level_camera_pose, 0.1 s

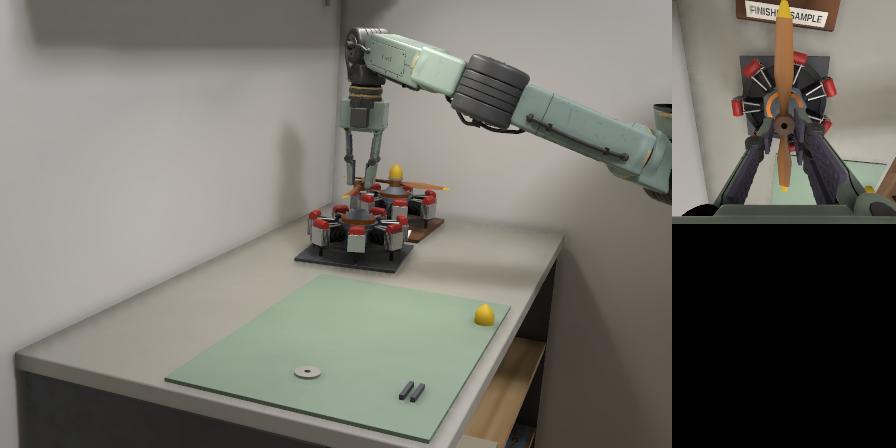R 62 283 1550, 0 100 0, 96 0 -27, 24. Base. Camera 442, 1 24 97, 100 -5 0
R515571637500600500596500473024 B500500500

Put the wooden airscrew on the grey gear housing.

R515572637500600500596500473012
